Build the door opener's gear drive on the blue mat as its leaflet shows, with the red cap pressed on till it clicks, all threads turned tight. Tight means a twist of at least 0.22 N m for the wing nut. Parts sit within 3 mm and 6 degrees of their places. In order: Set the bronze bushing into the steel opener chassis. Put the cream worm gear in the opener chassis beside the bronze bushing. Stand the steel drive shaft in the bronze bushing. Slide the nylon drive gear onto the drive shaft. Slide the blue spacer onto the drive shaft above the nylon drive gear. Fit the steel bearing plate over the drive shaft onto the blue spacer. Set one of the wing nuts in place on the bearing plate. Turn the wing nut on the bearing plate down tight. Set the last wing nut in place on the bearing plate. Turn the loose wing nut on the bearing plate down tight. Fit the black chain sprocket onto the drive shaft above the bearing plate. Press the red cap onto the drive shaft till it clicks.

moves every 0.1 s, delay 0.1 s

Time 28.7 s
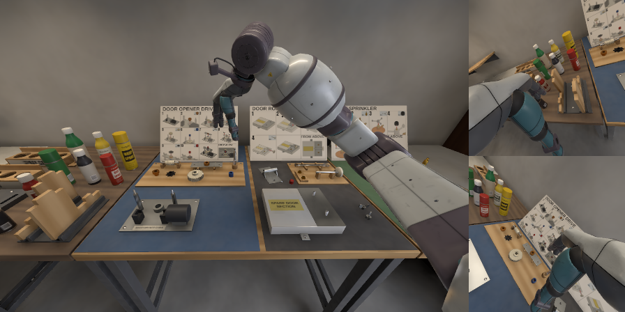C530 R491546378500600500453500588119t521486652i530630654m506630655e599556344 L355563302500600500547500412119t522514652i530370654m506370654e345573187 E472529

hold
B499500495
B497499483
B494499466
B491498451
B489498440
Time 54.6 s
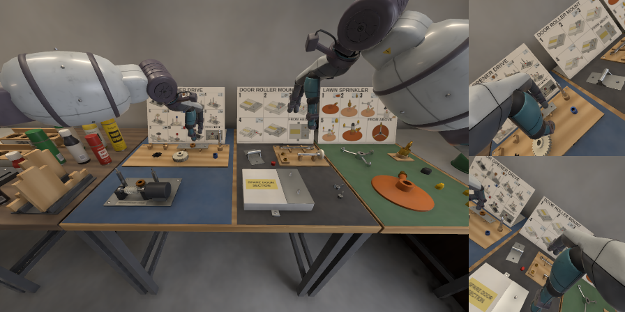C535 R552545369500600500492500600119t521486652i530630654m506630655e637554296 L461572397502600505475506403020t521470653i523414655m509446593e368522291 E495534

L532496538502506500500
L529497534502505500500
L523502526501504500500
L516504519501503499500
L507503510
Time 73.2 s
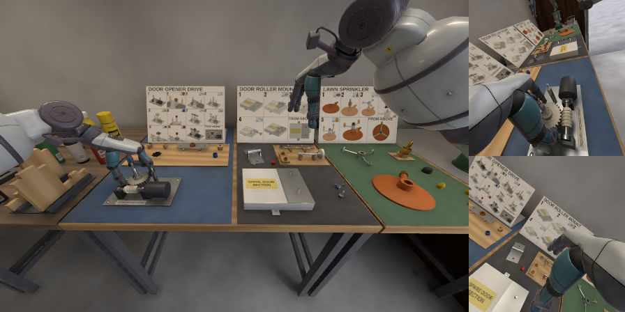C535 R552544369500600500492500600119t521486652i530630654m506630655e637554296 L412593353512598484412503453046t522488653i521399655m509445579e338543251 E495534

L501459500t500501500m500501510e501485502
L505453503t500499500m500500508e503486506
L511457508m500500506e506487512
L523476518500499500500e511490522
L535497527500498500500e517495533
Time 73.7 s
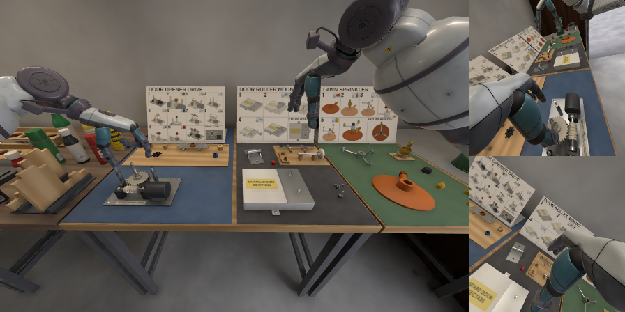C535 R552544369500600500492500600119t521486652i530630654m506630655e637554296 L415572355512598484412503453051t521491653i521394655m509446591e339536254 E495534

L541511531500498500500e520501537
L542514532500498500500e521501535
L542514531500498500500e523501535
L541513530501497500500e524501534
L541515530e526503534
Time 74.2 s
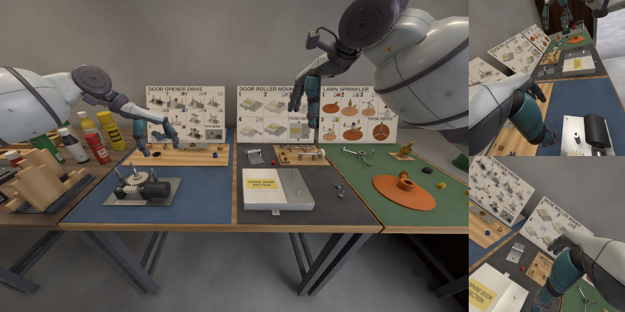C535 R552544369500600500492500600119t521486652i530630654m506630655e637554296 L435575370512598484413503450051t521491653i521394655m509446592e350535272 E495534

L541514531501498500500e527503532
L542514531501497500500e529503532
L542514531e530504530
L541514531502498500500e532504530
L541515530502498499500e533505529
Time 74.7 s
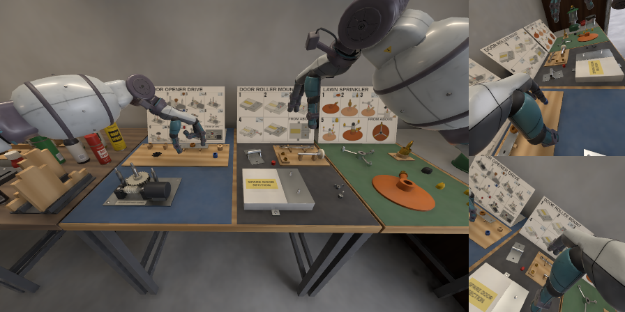C535 R552544369500600500492500600119t521486652i530630654m506630655e637554296 L457582387513598484416502447051t521491653i521394655m509446592e366537290 E495534

L539516529501497499500e532506525
L534518526e532507524
L522520517
L510522507502499500500
L501514502
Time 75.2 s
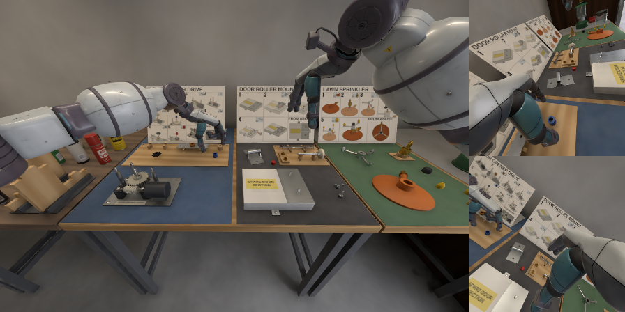C535 R552544369500600500492500600119t521486652i530630654m506630655e637554296 L475590400514598484417503444051t521491653i521394655m509446592e382540303 E495534

L499505500
hold
hold
L500504501500498500500t500498500i500501500
L500507501500495500500t500495500i500505500
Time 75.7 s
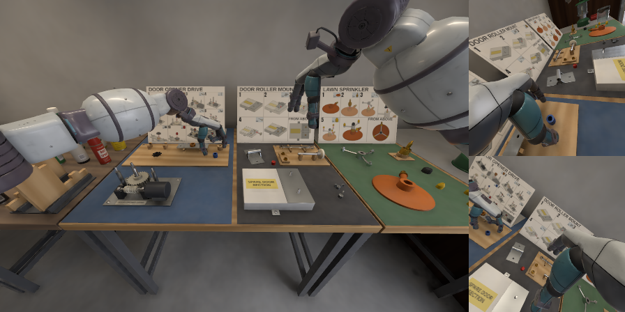C535 R552544369500600500492500600119t521486652i530630654m506630655e637554296 L476594401514598486418504443051t521491653i521394655m509446592e382542304 E495534

L499510501500494500500t500495500
L499512500500494500500t500495500i500505500
L500512500t500496500i500505500
L500510500t500496500i500505500
L500506501t500496500i500505500
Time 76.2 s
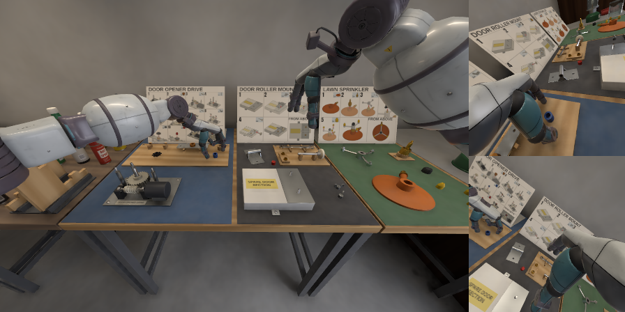C535 R552544369500600500492500600119t521486652i530630654m506630655e637554296 L476600401515598487423504437040t521484653i521401655m509446592e381544303 E495534

L500503500t500496500i500505500
Lt500496500i501505500
Lt500496500i501505500
Lt500496500i501505500
Lt500496500i500505500
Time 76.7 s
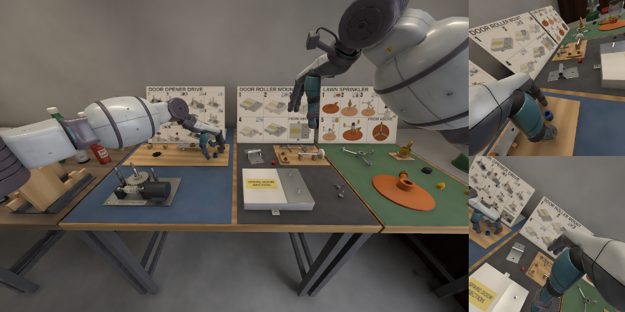C535 R552544369500600500492500600119t521486652i530630654m506630655e637554296 L476601401515598487423503437032t521480653i522409655m509446592e381544303 E495534

L500501500500500500500t500495500i500505500
Lt500495500i500505500
Lt500495500i501505500
Lt500495500i501505500
Lt500495500i501505500
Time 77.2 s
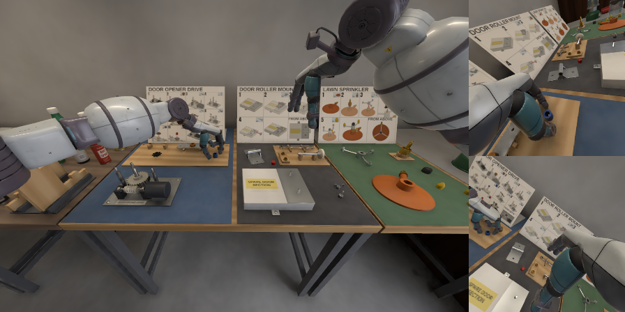C535 R552544369500600500492500600119t521486652i530630654m506630655e637554296 L476601401515598487423503437023t522475653i523416655m509446592e381544303 E495534

Lt500495500i500505500
Lt500494500i500505500
Lt499494500i500505500
Lt500494500i501505500
Lt500494500i501505500
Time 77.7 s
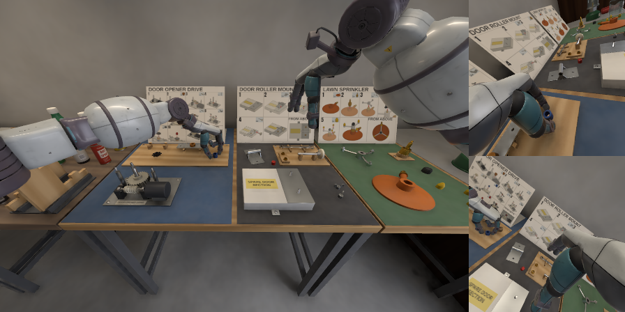C535 R552544369500600500492500600119t521486652i530630654m506630655e637554296 L476601401515598487423503437013t522468654i523423655m509446592e381544303 E495534

Lt500494499i501505500
Lt500496499i500503499
Lt500490497i501508497m500500498
Lt501485496i502514495m500501496
L500499501t501483495i503516494
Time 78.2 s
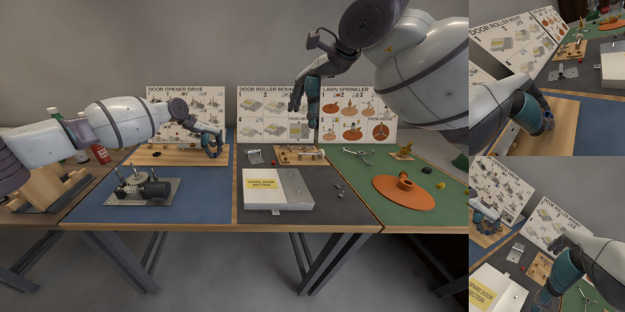C535 R552544369500600500492500600119t521486652i530630654m506630655e637554296 L476601401515598487423503437007t522464653i524427655m509446591e381544303 E495534

L500489501i503516494m500500496e500491500
L499478499m500500496e499485500
L490469492m500500496
L478468483m500500496
L466474475
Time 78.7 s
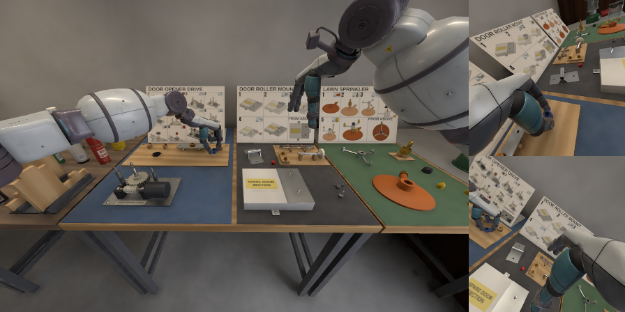C535 R552544369500600500492500600119t521486652i530630654m506630655e637554296 L474593400515598487423503437006t522463653i525428655m509447585e379539301 E495534

L459482470m500500496e464492470
L457486468499500500500e463492466
L457486468e465495465
L457487467t502484496m500498498e467497464
L456487467e469497463
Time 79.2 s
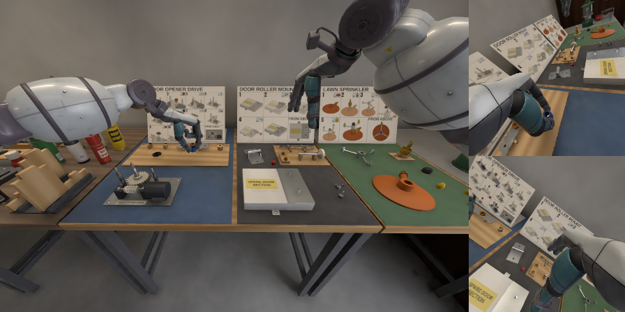C535 R552544369500600500492500600119t521486652i530630654m506630655e637554296 L454583385515598488423504436006t522463653i525428655m509447580e360535285 E495534

L456486467e471498462
L456486468e473499461
L457486468e475498460
L457486468e477500460
L458487468e480500462
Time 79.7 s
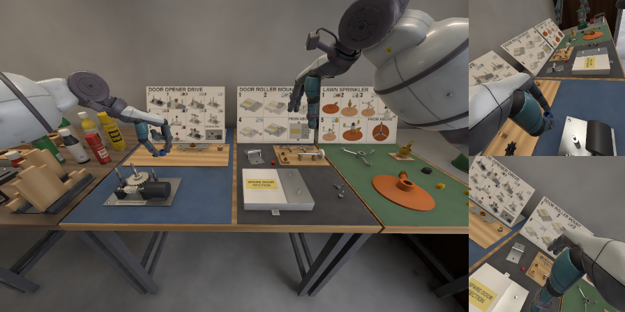C535 R552544369500600500492500600119t521486652i530630654m506630655e637554296 L431576368515598488423504436007t522463653i525428654m509445579e344534263 E495534

L461490471e483499464
L470495478e488502473
L480502486e492503481
L490505493
hold
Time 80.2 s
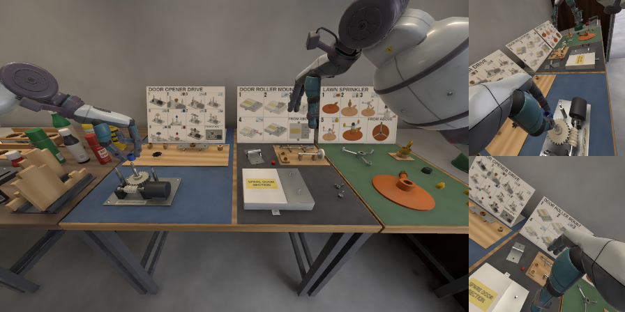C535 R552544369500600500492500600119t521486652i530630654m506630655e637554296 L413572354515598488423504436007t522463653i525428654m509445579e336535247 E495534

hold
hold
L501502500
L501505500500500501500
L501508500
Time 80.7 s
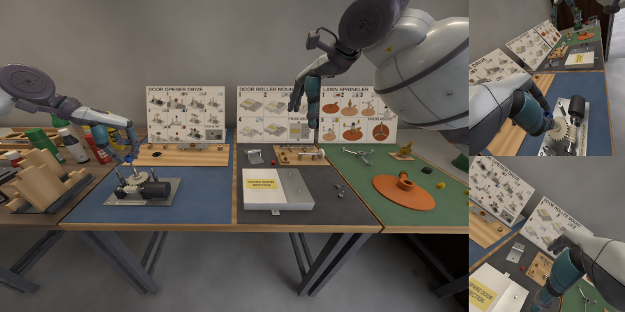C535 R552544369500600500492500600119t521486652i530630654m506630655e637554296 L412572354515598487423503436007t522463653i525428654m509445579e336535246 E495534

L501510500
L500513500
L500515499
L500516499
L500516500
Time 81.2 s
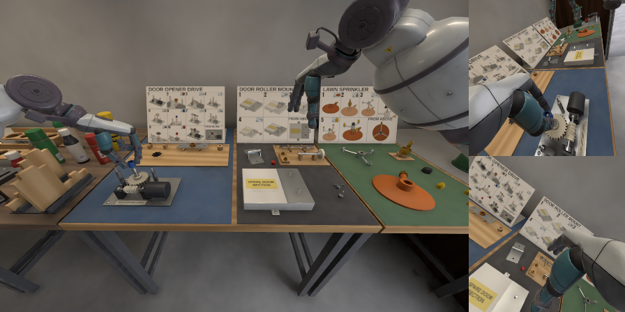C535 R552544369500600500492500600119t521486652i530630654m506630655e637554296 L413578353514598487423503437007t522463653i525428654m509445579e335537246 E495534

L500516500
L500515500
L499512500
L499510500
L500507500
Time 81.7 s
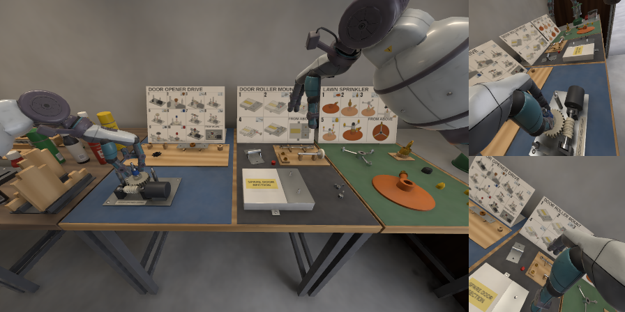C535 R552544369500600500492500600119t521486652i530630654m506630655e637554296 L413586353514598487423503436007t522463653i525428654m509445579e335539245 E495534

L500504500
Lt503483496
hold
L500500500
hold
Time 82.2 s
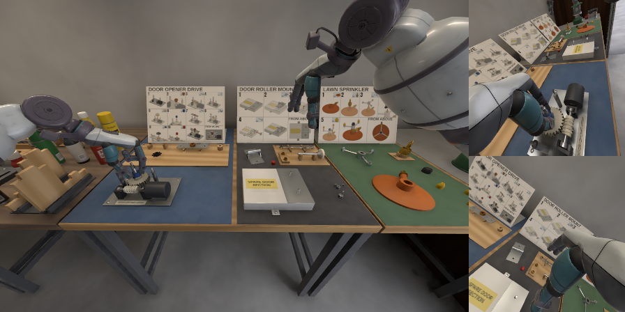C535 R552544369500600500492500600119t521486652i530630654m506630655e637554296 L413588353514598487423503436007t522463653i525428654m509445579e335540245 E495534

Lt501487497i501512497
L500501500t500496499i500504499
Lt500501500i501500500
Li501500500
L500500500t500501500i500500499
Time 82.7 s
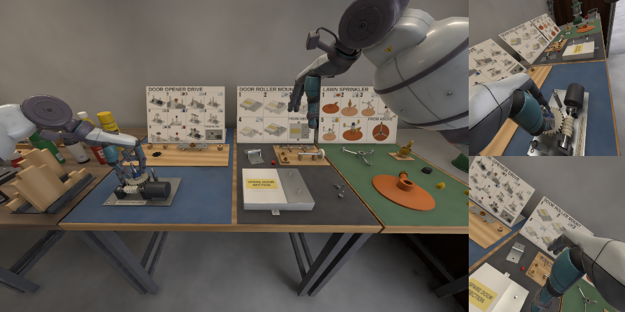C535 R552544369500600500492500600119t521486652i530630654m506630655e637554296 L413588353514598487423503436009t523465654i525426655m509445579e335540245 E495534

Lt500501500i500499500
L500497500t500503500i499497500e500496500
L500490500t500506500i499491500m500501503e500494500
L500480500t499508500i498488500m500503506e500494500
L500470500t499509500i498487500m500501509e500491499
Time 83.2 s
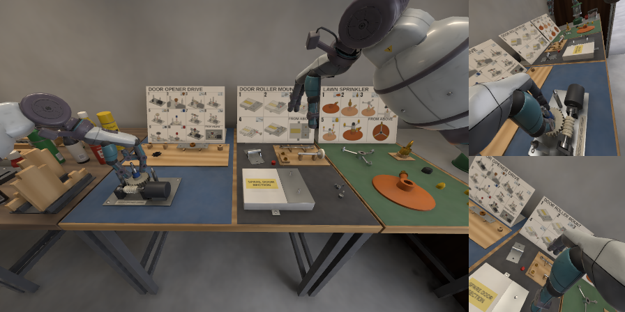C535 R552544369500600500492500600119t521486652i530630654m506630655e637554296 L413585353514598487423503436017t522469654i524420655m509445580e335538245 E495534

L502463503500498500500t499510500i498488500m500500508
L508469515501494501500t500510500i499489500m500499507
L515482529501489502500t500509500i499491500m500499505
L520497539501485503500t500505500
L522509543502483503500t500502500e514491529
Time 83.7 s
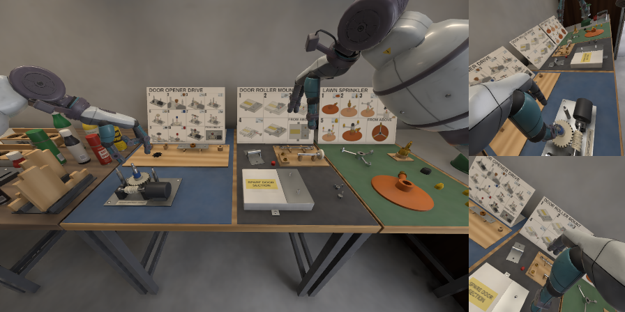C535 R552544369500600500492500600119t521486652i530630654m506630655e637554296 L416572360514598489429502430038t521483654i521403655m509446592e338535251 E495534

L522515544503483503500e517491532
L522514543503483504500e518494532
L522514543503483504500i500499500e521494534
L523515544503482504500e523493534
L523515545503482503500e526491535
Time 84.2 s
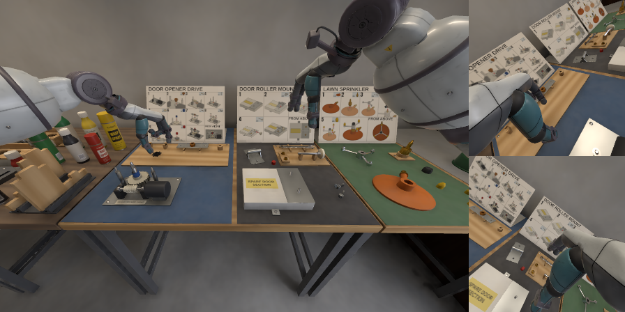C535 R552544369500600500492500600119t521486652i530630654m506630655e637554296 L428579385510599495456500410042t521485654i521400655m509446593e350529272 E495534

L523516544503483504500
L522515544503483504500
L522515543503483504500
L521515542503483504500e537498536
L520515538503485504500e537498533
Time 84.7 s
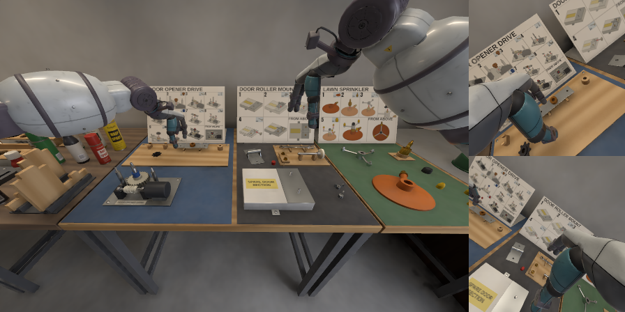C535 R552544369500600500492500600119t521486652i530630654m506630655e637554296 L438585407505600500484501401042t521485654i521400655m509446593e364528288 E495534

L516514529503488503500e529501524
L510512520503492502500e520503516
L504508510502496502500
hold
L500500500
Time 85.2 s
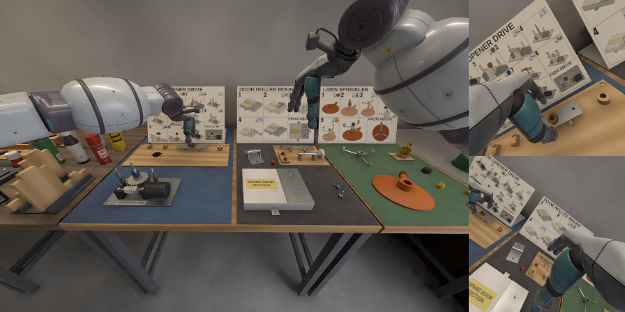C535 R552544369500600500492500600119t521486652i530630654m506630655e637554296 L445592421501600503502503400042t521485654i521400655m509446593e377528300 E495534

hold
L500502500t500498500i500501500
L500511500t500495500i500505500
L500520499
L500522499t500496500i500505500
